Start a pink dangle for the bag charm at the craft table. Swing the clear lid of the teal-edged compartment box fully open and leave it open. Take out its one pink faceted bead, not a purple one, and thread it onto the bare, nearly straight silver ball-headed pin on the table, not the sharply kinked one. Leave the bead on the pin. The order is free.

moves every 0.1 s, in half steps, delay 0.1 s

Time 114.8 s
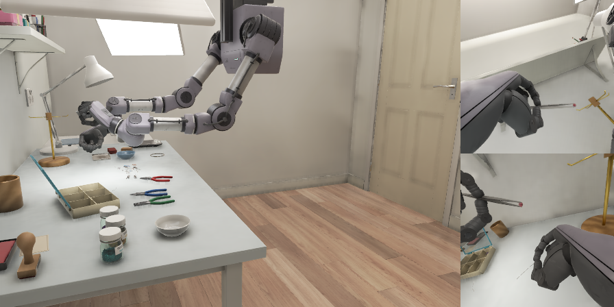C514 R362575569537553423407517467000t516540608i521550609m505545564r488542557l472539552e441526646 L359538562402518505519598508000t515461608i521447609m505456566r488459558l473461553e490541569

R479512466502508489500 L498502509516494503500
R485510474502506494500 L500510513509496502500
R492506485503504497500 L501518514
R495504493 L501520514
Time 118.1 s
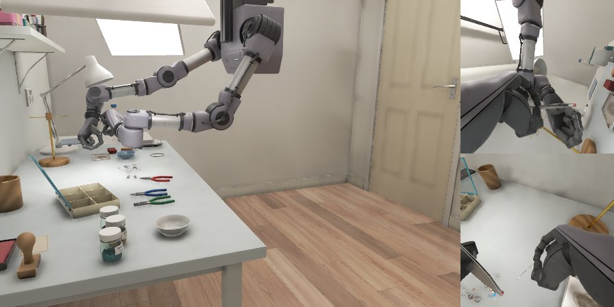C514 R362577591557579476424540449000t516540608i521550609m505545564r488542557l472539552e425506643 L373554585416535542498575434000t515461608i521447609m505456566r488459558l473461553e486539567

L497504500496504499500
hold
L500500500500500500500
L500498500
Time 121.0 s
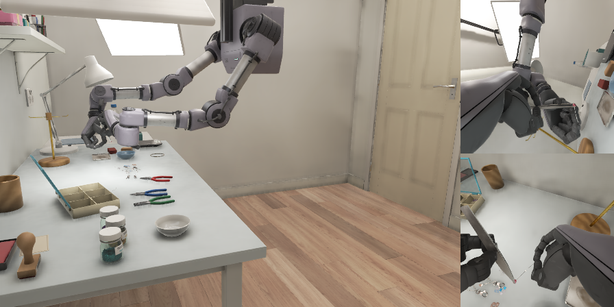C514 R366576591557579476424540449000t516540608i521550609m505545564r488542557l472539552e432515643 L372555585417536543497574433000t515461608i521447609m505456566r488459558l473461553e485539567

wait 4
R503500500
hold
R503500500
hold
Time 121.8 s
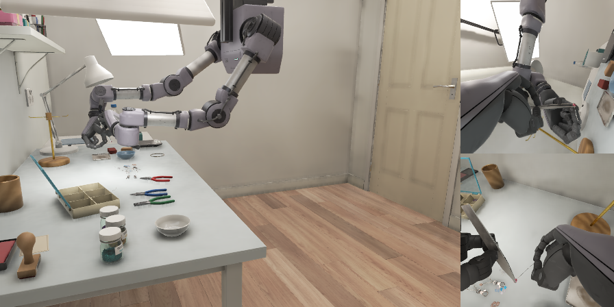C514 R367576591557579476424540449000t516540608i521550609m505545564r488542557l472539552e432515643 L372555585417536543497574433000t515461608i521447609m505456566r488459558l473461553e485539567

hold
R503500500
hold
R500500500
hold
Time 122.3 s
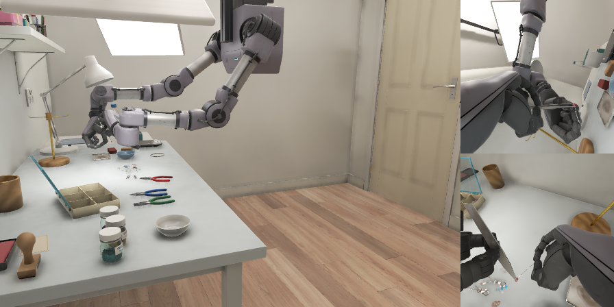C514 R367576591557579476424540449000t516540608i521550609m505545564r488542557l472539552e432516643 L372555585417536543497574433000t515461608i521447609m505456566r488459558l473461553e485539567

hold
hold
hold
hold
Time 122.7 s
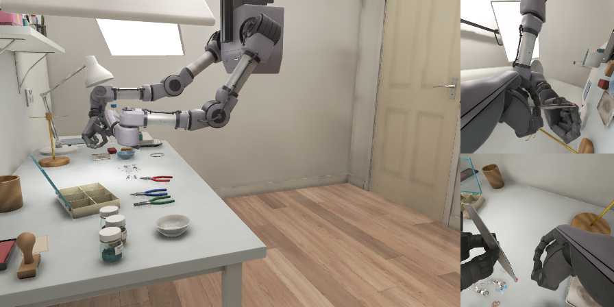C514 R367576591557579476424540449000t516540608i521550609m505545564r488542557l472539552e432516643 L372555585417536543497574433000t515461608i521447609m505456566r488459558l473461553e485539567

hold
hold
hold
Rt500502500i500498499m500499501r500500501
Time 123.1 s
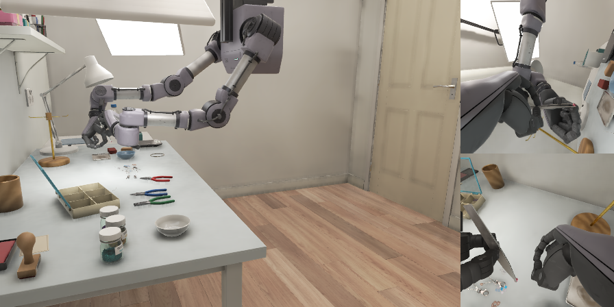C514 R367576591557579476424540449000t516540608i521550609m505545564r488542557l472539552e432516644 L372555585417536543497574433000t515461608i521447609m505456566r488459558l473461553e485539567

Rm500499502r500500502l500500501
Rt500501499i500499499m500499503r500499502l500500502
Rr500499502
hold
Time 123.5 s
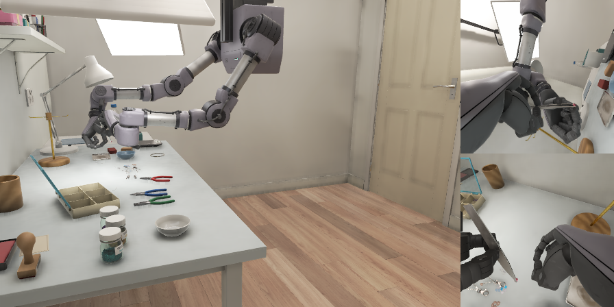C514 R367576591557579476424540449000t515540608i521550609m505544567r488541559l473539554e432516644 L372555585417536543497574433000t515461608i521447609m505456566r488459558l473461553e485539567

Rm500500501l500499501
Rt501502500
hold
hold
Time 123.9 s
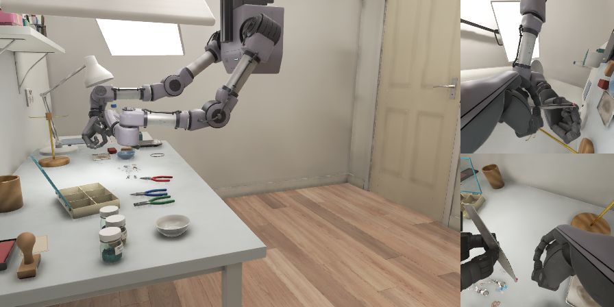C514 R367576591557579476424540449000t515540608i521550609m505544568r488541560l473538555e432516644 L372555585417536543497574433000t515461608i521447609m505456566r488459558l473461553e485539567

Ri500498499
hold
hold
hold
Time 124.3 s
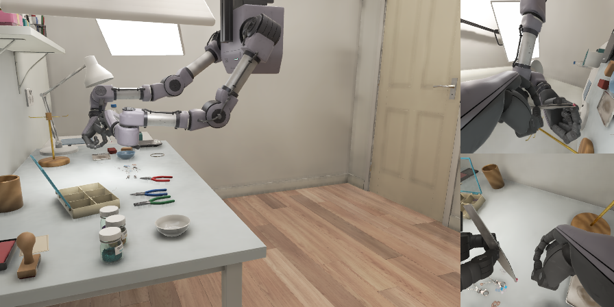C514 R367576591557579476424540449000t515540608i521550609m505544568r488541560l473538555e432516643 L372555585417536543497574433000t515461608i521447609m505456566r488459558l473461553e485539567

hold
hold
hold
hold
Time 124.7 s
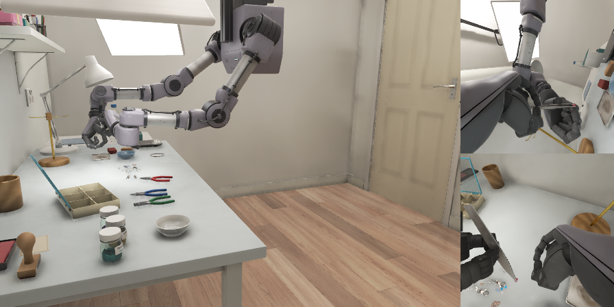C514 R367576591557579476424540449000t515540608i521550609m505544568r488541560l473538555e432516643 L372555585417536543497574433000t515461608i521447609m505456566r488459558l473461553e485539567

hold
hold
hold
hold
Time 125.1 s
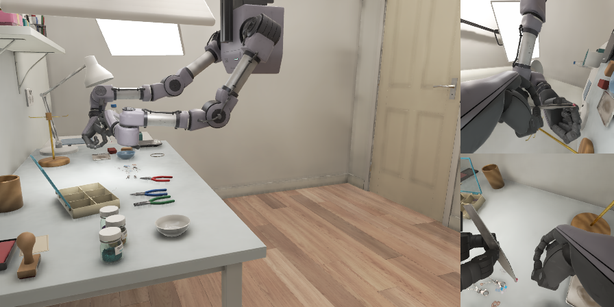C514 R367576591557579476424540449000t515540608i521550609m505544568r488541560l473538555e432516643 L372555585417536543497574433000t515461608i521447609m505456566r488459558l473461553e485539567

hold
Rt500501499
hold
hold
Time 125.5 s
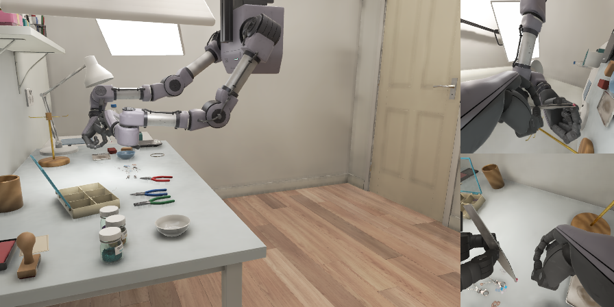C514 R367576591557579476424540449000t515540608i521550609m505544568r488541560l473538555e432516643 L372555585417536543497574433000t515461608i521447609m505456566r488459558l473461553e485539567

Ri500499499
hold
hold
hold
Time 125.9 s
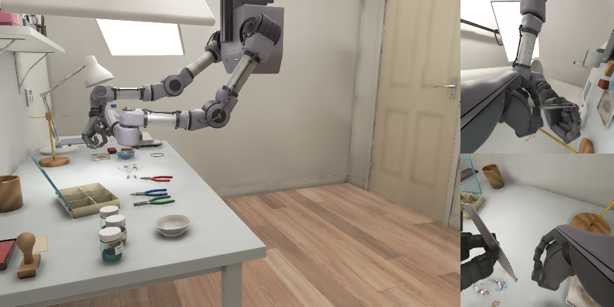C514 R367576591557579476424540449000t515540607i521550609m505544568r488541560l473538555e432516643 L372555585417536543497574433000t515461608i521447609m505456566r488459558l473461553e485539567

Ri500498499
hold
hold
hold
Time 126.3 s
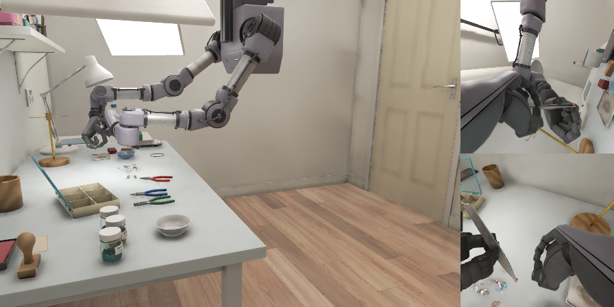C514 R367576591557579476424540449000t515540607i521550609m505544568r488541560l473538555e432516643 L372555585417536543497574433000t515461608i521447609m505456566r488459558l473461553e485539567

hold
hold
hold
hold
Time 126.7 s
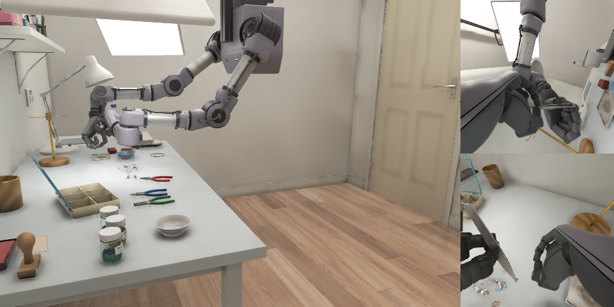C514 R367576591557579476424540449000t515540607i521550609m505544568r488541560l473538555e432516643 L372555585417536543497574433000t515461608i521447609m505456566r488459558l473461553e485539567

Rt501502500i500498499
hold
hold
hold
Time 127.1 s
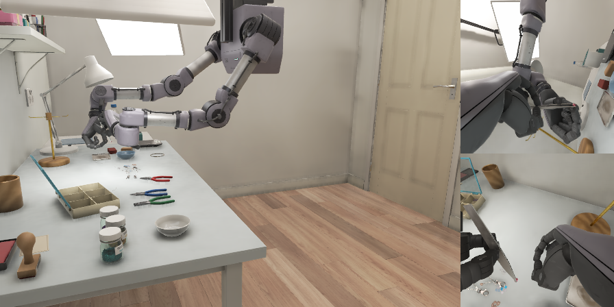C514 R367576591557579476424540449000t515540608i521550609m505544568r488541560l473538555e432516643 L372555585417536543497574433000t515461608i521447609m505456566r488459558l473461553e485539567

hold
hold
hold
hold
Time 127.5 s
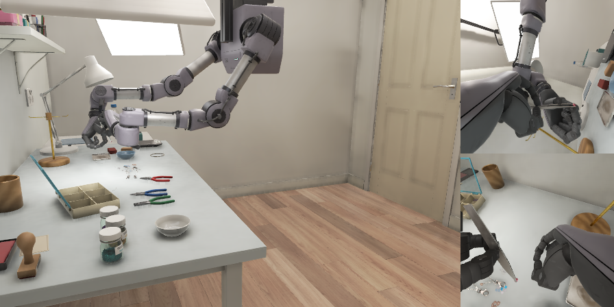C514 R367576591557579476424540449000t515540608i521550609m505544568r488541560l473538555e432516643 L372555585417536543497574433000t515461608i521447609m505456566r488459558l473461553e485539567

hold
hold
R499500504 B500501501
R499500510 B500502503
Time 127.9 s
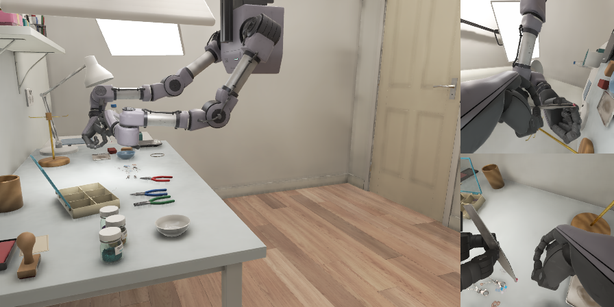C514 R367576591557579476424540449000t515540608i521550609m505544568r488541560l473538555e432516643 L372555585417536543497574433000t515461608i521447609m505456566r488459558l473461553e485539567

R497500516499502502500i500499499 B501503505
R494500522 B501503507
R492500530500504500500 B501504509
R491500537501506498500 B501506512
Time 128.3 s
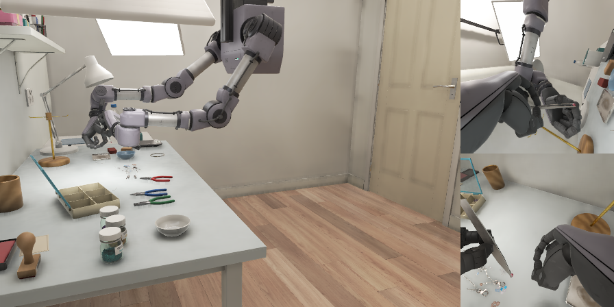C514 R367576591557579476424539449000t515540608i521551609m505544568r488541560l473538555e433519643 L373555581416536542498574433000t515461608i521447609m505456566r488459558l473461553e487539565

R492500543500506500500i500498499 B501507514
R491500547500506500500 B501507516
R489500556500506500500 B502508517
R487500560500508500500 B502509519
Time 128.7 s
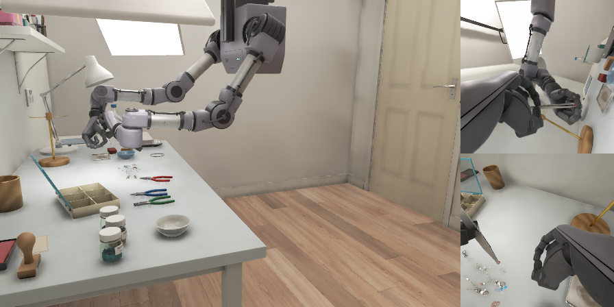C514 R367576592557579476423540449000t515540608i521550609m505544568r488541560l473538555e434524643 L377555570414536537501574433000t515461608i521447609m505456566r488459558l473461553e491539560

R486500562500508500500 B502510521
R488502563498508499500 B502510521
R485502572501508498500 B502511522
R484500573500510500500 B502511523
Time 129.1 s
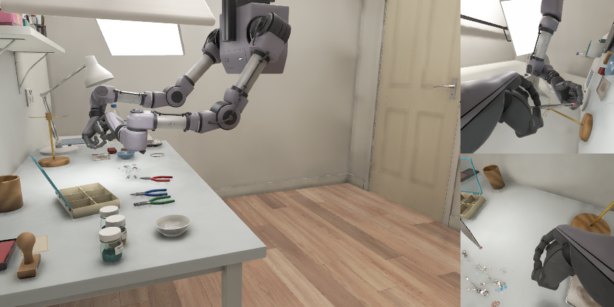C514 R367576591557579476423540449000t515540608i521550609m505544568r488541560l473538555e434529643 L381555558412536532505574433000t515461608i521447609m505456566r488459558l473461553e496539554

R485500569500510500500 B502511523
R485500572500508500500 B502511523
R484500573500508500500 B502511523
R484500573500510500500 B502511523
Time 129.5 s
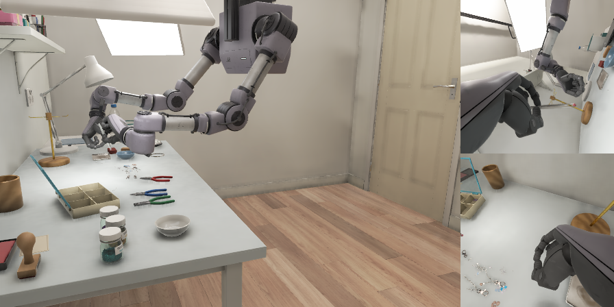C514 R367576591556579476423539449000t515540608i521550609m505544568r488541560l473538555e434533644 L388555543410536526510574434000t515461608i521447609m505456566r488459558l473461553e503539547

R485500569500510500500 B502511522
R485500566498508499500 B502510522
R486500565500508497500 B502509521
R486500562500508500500 B502509520
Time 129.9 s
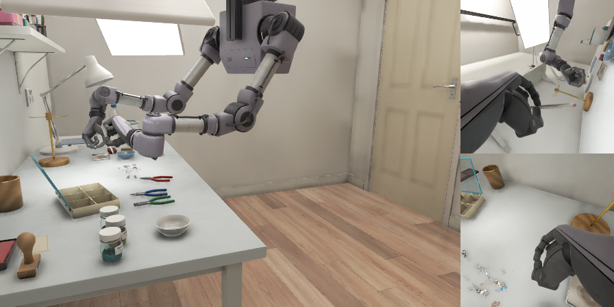C514 R367576591557579476424539449000t515540608i521550609m505544568r488541560l473538555e433534646 L395555530409536520515574434000t515461608i521447609m505456566r488459558l473461553e509539542

R489500556500506500500 B502509518
R489500549500506500500 B502508516
R489500543500506500500 B501507514
R490500539500506500500t500501499 B501506512
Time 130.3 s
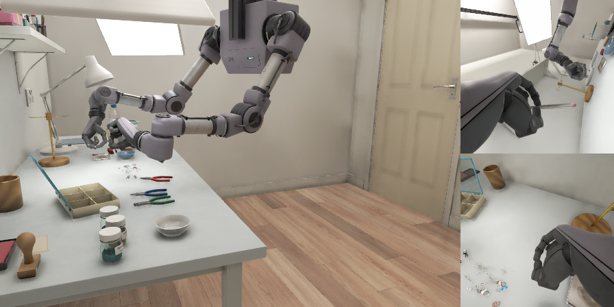C514 R367576590557579476424540449000t515540608i521550609m505544568r488541560l473538555e432534649 L401555520408536515518574435000t515461608i521447609m505456566r488459558l473461553e515539538

R494500534 B501505511
R495500524500502500500 B501504509
R496500517500502500500 B501503506
R498500511500502500500 B500502503
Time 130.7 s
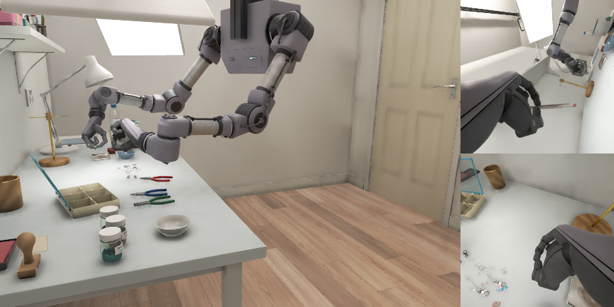C514 R367576590557579477424540449000t515540608i521550609m505544568r488541560l473538555e432534650 L405555514407536512520574436000t515461608i521447609m505456566r488459558l473461553e518539536

R498500506
hold
hold
hold
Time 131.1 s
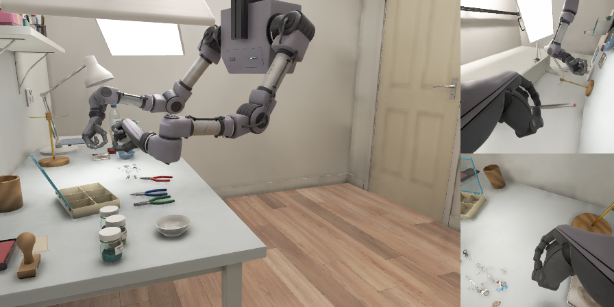C514 R367576591557579476424540449000t515540608i521550609m505544568r488541560l473538555e432534650 L406555514407536512520574436000t515461608i521447609m505456566r488459558l473461553e518539536

hold
hold
R497502503502500504500
R495506506504498511500
R492512509507498519500t501500500i500500499m500500502r500500502l500500501
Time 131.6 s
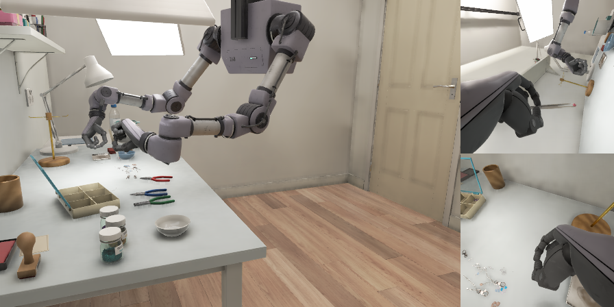C514 R366577591554581478423537449000t515540608i521550609m505544568r488541560l473538555e432534650 L406555513407536512520574436000t515461608i521447609m505456566r488459558l473461553e518539536

R491518511511498528500t501499500i500502500m500500504r500499504l500500503
R490518512511496530500t501498501i501505501m500500506r500499505l500499504
R490520515511496530500i500504501
R487520515511498533500t500498500i500504500r500500502
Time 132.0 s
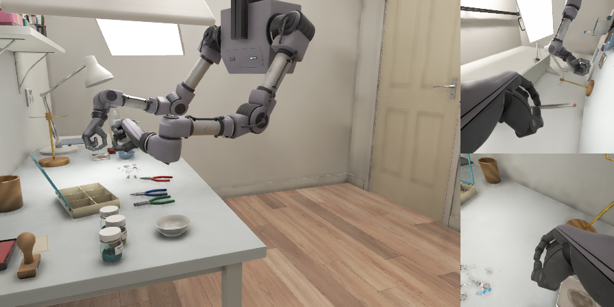C514 R363581594535592486417524449000t516538608i522555610m505543574r489540565l473537559e438538652 L406555513407536512520574436000t515461608i521447609m505456566r488459558l473461553e518539536

R488520514511498533500i500502500
R490520512511496530500t500498500
R490520512511496530500i500501500
R490520512511498528500 Lt502497500i500504498
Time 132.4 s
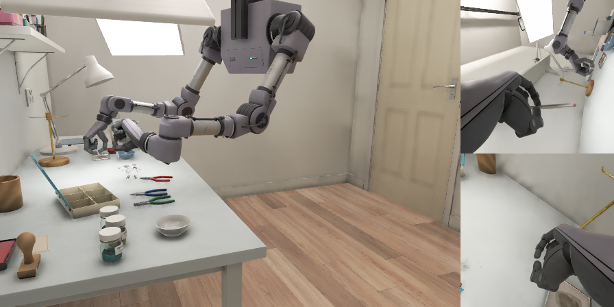C514 R359586598512599494414508449000t516536608i522557610m505544574r489540566l473537559e445542652 L406555513407536512520574436000t515461608i521447609m505456566r488459558l473461553e518539536

R492520512509498523500
R495520506506498518500
R497520503
R499514502502500504500
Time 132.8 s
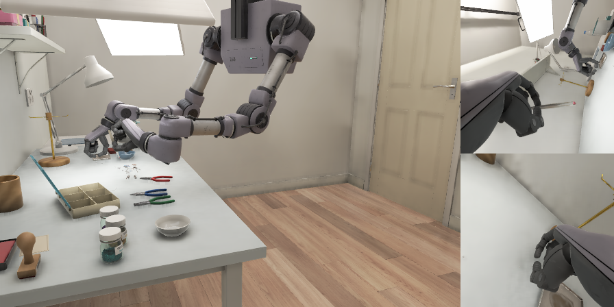C514 R358590600500600499415499448000t516536608i522557609m505544574r489540566l473537559e450544652 L406555513407536512520574436000t516461609i521447609m505456566r488459558l473461553e518539536

R499508502
hold
R500502500
hold
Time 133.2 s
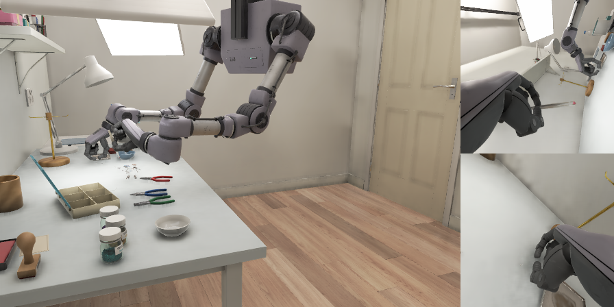C514 R358591600499600500415499448000t516536608i522557609m505544574r489540566l473537559e450544652 L406555514407536512520574436000t516461609i521447609m505456566r488459558l473461553e518539536

hold
R505502497500502500500
R511504496500506500500
R518508494500510500500
R524512494500510500500
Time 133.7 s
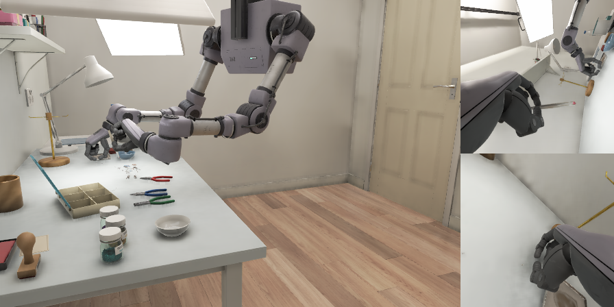C514 R360592599498600500412498452000t516536608i522557609m505544574r489540566l473537559e453546650 L406555513407536512520574436000t516461609i521447609m505456566r488459558l473461553e518539536

R521514494500508500500
R512512495500506500500
R505510497
R501508498
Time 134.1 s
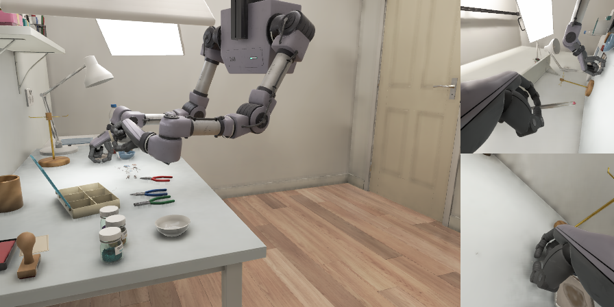C514 R363594598498600500410498456000t516536608i522557609m505544574r489540566l473537559e456547649 L406555513407536512520574436000t516461609i521447609m505456566r488459558l473461553e518539536

R500506500
R499504502
Lt500497498i500503498
R502504501
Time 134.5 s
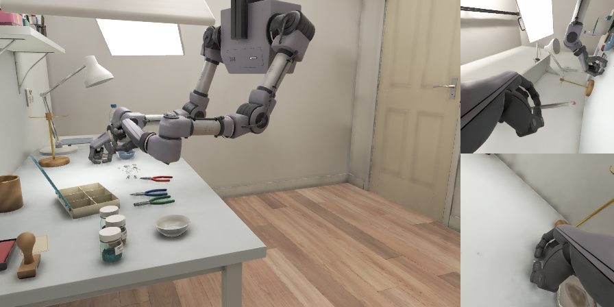C514 R363595598498600500410498456000t516536608i522557609m505544574r489540566l473537559e456547649 L406555513407536512520574436000t516461609i521447609m505456566r488459558l473461553e518539536

hold
Rt499499501
Rt499501501i500499501
Rt500504501i500496501
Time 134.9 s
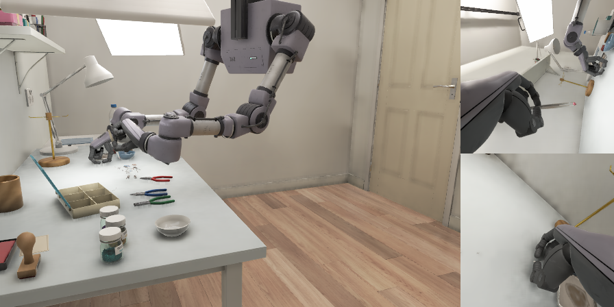C514 R363595598498600500410498456000t516537608i522557609m505544574r489540566l473537559e456547649 L406555513407536512520574436000t516461608i521447609m505456566r488459558l473461553e518539536

Ri500495500
Rt500504500i500495500
Rt500503500i500496500
Rt500499500i500499500
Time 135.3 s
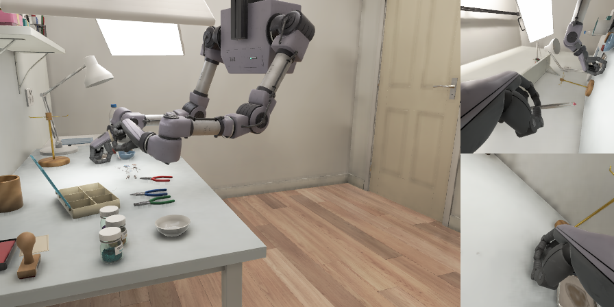C514 R363595598498600500410498456000t516541608i521551610m505544574r489540566l473537559e456547649 L406555513407536512520574436000t516461608i521447609m505456566r488459558l473461553e518539536

Rt501503499i500497498m500500498r500500498l500500499
Rt501504498i500496497m500500497r500500497l500500497
Rm500500497r500500497
Rm500500497r500500497l500500497
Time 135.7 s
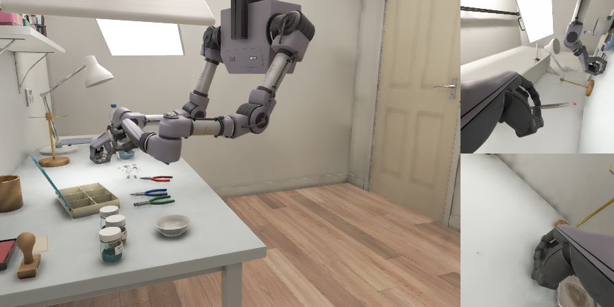C514 R363595598498600500410498456000t516541608i521551609m505544572r489540563l473537557e456547649 L406555513407536512520574436000t516461608i521447609m505456566r488459558l473461553e518539536

Rm500500497r500500497l500500498
Rm500500497r500500497l500500498
Rm500500497r500500497l500501498
Rm500500497r500501498
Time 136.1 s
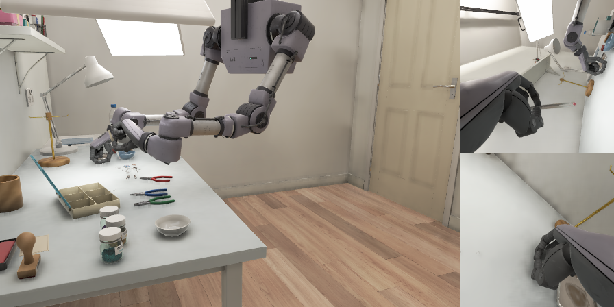C514 R363595598498600500410498456000t516541608i521551609m505544567r489540559l473538554e456547649 L406555513407536512520574436000t516461608i521447609m505456566r488459558l473461553e518539536

R500500500m500500497l500501499
R502496501m500501498r500501499l500501499
R500490500r500501499
R500486500r500501499l500501499
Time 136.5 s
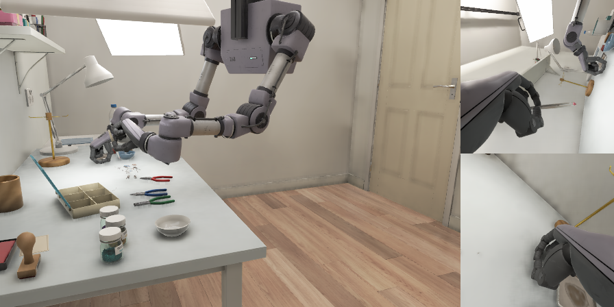C514 R363594598499600500410499456000t516542607i521549608m505545565r488542558l473539552e456547649 L406555514407536512520574436000t516461608i521447609m505456566r488459558l473461553e518539536

R500482500
R500480500t500502499
R500484500
R498488499
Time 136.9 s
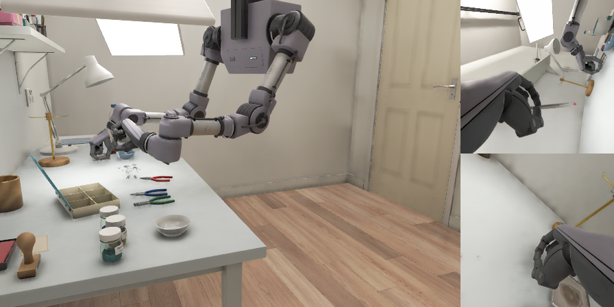C514 R363590598498600500410498456000t516542607i521549608m505545565r488542557l472540552e456547650 L406555514407536512520574436000t516461608i521447609m505456566r488459558l473461553e518539536

R500494500
hold
hold
hold
R497500500500506500500
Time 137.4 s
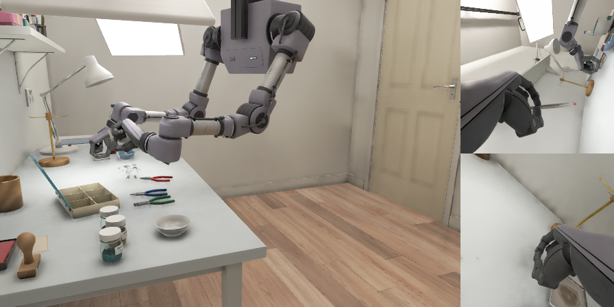C514 R363590598498600500410499456000t516542607i521549608m505545565r488542557l472540552e455547650 L406555513407536512520574436000t516461608i521447609m505456566r488459558l473461553e518539536

R495500503500514500500
R493500505498524499500
R490500505500530500500
R490500505500534500500
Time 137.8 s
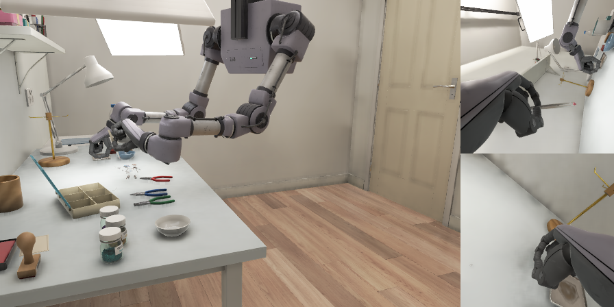C514 R361590599499600500404499471000t516542607i521549608m505545565r488542557l472540552e456547647 L406555514407536512520574436000t516461608i521447609m505456566r488459558l473461553e518539536

R490500505500536500500
R489502506502536501500
R489500506502536501500
R490500505500534500500
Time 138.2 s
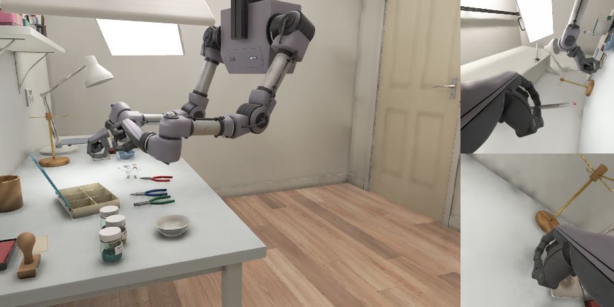C514 R359590600499600500400499498000t516542607i521549608m505545565r488542557l472540552e455547641 L406555513407536512520574436000t516461608i521447609m505456566r488459558l473461553e518539536

R489500506500534500500
R489500506500536500500
R489500506500536500500
R489500506502536501500
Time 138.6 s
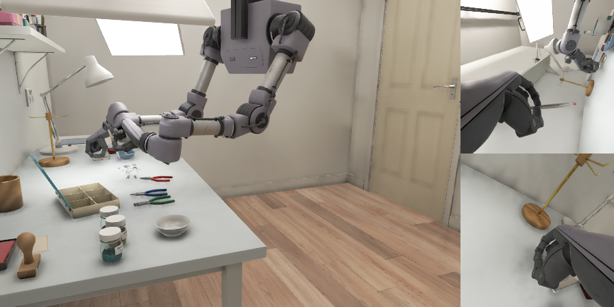C514 R357590602499600500403499525000t516542607i521549608m505545565r488542557l472540552e453545636 L406555514407536512520574436000t516461608i521447609m505456566r488459558l473461553e518539536

R489500506502534501500
R490500505500534500500
R489500506500534500500
R489500506501536498500
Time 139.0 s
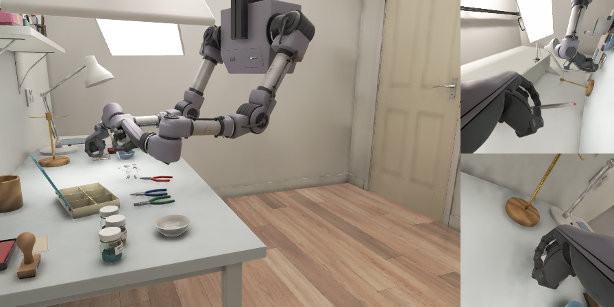C514 R355590603499600500413499549000t516542607i521549608m505545565r488542557l472540552e449543630 L406555513407536512520574436000t516461608i521447609m505456566r488459558l473461553e518539536

R489500506501536498500
R488500505500534500500
R490502505500534500500
R492500506500536500500
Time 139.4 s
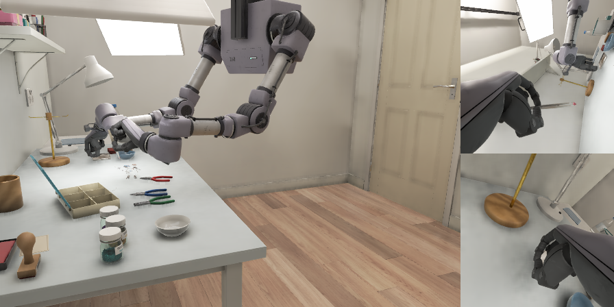C514 R352590605499600501430499571000t516542607i521549608m505545565r488542557l472540552e443539624 L406555514407536512520574436000t516461608i521447609m505456566r488459558l473461553e518539536

R489500506502534501500
R489500506502534501500
R490500505500532500500
R493502505500526500500
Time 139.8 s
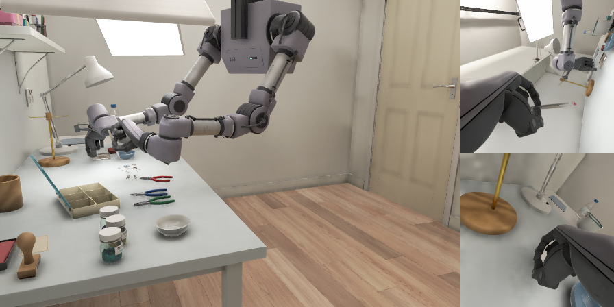C514 R350590606499600501452499588000t516542607i521549608m505545565r488542557l472540552e437533619 L406555513407536512520574436000t516461608i521447609m505456566r488459558l473461553e518539536

R493506505500518500500
R497510503
R500510500
R501510498
